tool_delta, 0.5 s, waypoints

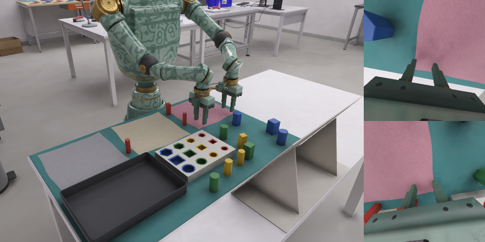R 88 586 1056, -1 100 0, 67 0 -75, 40. L 227 585 1176, -1 100 0, -66 -1 75, 40. Base. Camera 1367, 1 49 87, 100 -1 0

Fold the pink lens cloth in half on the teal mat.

R498497514499500500500 L498503513500500500500
